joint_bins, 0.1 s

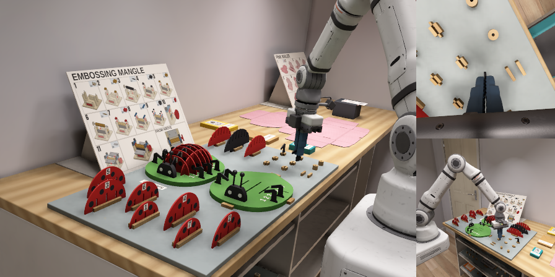R joints 44 34 109 0 36 -106, 428 -350 71, 0 0 -100, -88 47 -1, 2. Torso joints 540. Base. Camera -6 884 459, 50 -82 -28, -83 -54 10

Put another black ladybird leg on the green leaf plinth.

123 123 139 127 122 155 0 128 128 128 128
